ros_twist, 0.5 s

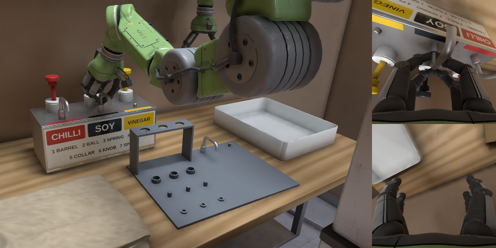R 719 -233 256, 0 0 -100, 39 92 0, 126, tips 18 -74 147, 18 74 147, -18 74 147, -18 -74 147. L 622 213 191, 49 10 -87, -28 96 -5, 4, tips 18 9 145, 18 -11 145, -18 -5 145, -18 5 145. Base. Camera -248 536 501, 74 -55 -39, -57 -82 6

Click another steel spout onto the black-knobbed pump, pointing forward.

right_twist: {linear: {x: 0.000, y: 0.000, z: 0.001}, angular: {x: 0.00, y: 0.00, z: 0.00}}
right_gripper: {position: 0.126}
right_thumb: {thumb_x: 0.000, thumb_y: 0.000, thumb_z: 0.000}
right_index: {index_x: 0.000, index_y: 0.000, index_z: 0.000}
right_middle: {middle_x: 0.000, middle_y: 0.000, middle_z: 0.000}
right_ring: {ring_x: 0.000, ring_y: 0.000, ring_z: 0.000}
left_twist: {linear: {x: 0.000, y: 0.000, z: 0.004}, angular: {x: -0.01, y: 0.00, z: 0.00}}
left_gripper: {position: 0.000}
left_thumb: {thumb_x: 0.000, thumb_y: 0.014, thumb_z: 0.009}
left_index: {index_x: 0.000, index_y: -0.021, index_z: 0.013}
left_middle: {middle_x: 0.000, middle_y: -0.020, middle_z: 0.015}
left_ring: {ring_x: 0.000, ring_y: 0.020, ring_z: 0.014}
cmd_vel: {linear: {x: 0.000, y: 0.000}, angular: {z: 0.000}}
